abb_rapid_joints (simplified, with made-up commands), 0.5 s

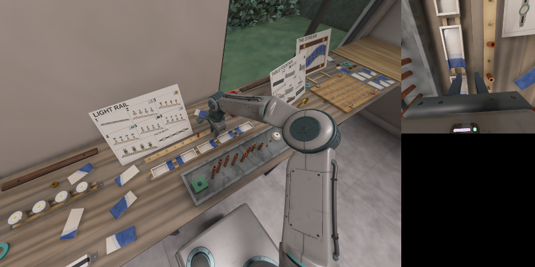R joints -44 59 49 79 -46 63 -80, 253 576 80, 0 -1 -100, 0 100 -1, 29. Torso joints 515. Base. Head 60 54. Camera -41 214 716, 29 51 -81, 87 -50 0
MoveAbsJ [-44.2,58.8,48.6,79.2,-46.3,63.4,-79.9], v10, fine, tool0;
g_MoveTo 29.3;
Set_torso [515.1];
Set_base [0.0,0.0,0.0];
Set_head [60.2,54.4];

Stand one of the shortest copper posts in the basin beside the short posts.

MoveAbsJ [-56.7,65.3,47.0,64.8,-46.2,67.9,-77.6], v200, fine, tool0;
